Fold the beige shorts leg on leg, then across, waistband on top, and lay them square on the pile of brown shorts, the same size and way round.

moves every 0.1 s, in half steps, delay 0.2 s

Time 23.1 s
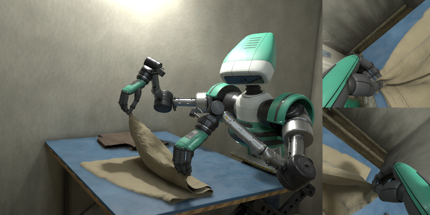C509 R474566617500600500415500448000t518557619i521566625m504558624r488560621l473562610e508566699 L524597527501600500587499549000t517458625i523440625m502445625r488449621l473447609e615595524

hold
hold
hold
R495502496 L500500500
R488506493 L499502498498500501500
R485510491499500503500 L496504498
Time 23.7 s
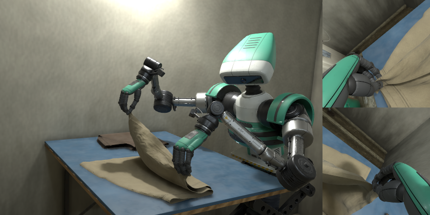C509 R473566616500600500415500448000t518557619i521566625m504558624r488560621l473562610e508566698 L524597527501600500587499549000t517458625i523440625m502445625r488449621l473447609e615595524

R484512489 L496504498499500503500
R482514488499502503500 L499504498
R480516487 L499506498499500503500
R480518487497502502500 L496506498498500504500
R478520488497502502500 L496506498
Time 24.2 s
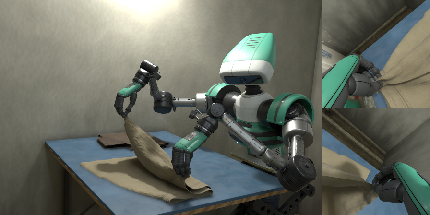C509 R468570613498600499414498448000t518557619i521566625m504558624r488560621l473562610e508567696 L523598527499600500587501549000t517458625i523440625m502445625r488449621l473447609e616596524

R478520488498502504500 L496506498498498501500
R479520485 L498508497498498504500
R479522485499502503500 L498508497
R479524485498502504500 L497508495498500504500
R478528488498502504500 L495508496
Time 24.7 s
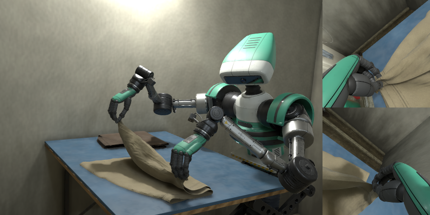C509 R462575609496600498414496450000t518557619i521566625m504558624r488560621l473562610e508569694 L522600526496600498587505550000t517458625i523440625m502445625r488449621l473447609e617597524

R478530488498502504500 L496508498498500504500
R478528488498502504500 L496508498
R480530487496502505500 L498508497498500504500
R481532486497502507500 L498510497
R481534489 L498510497498500504500
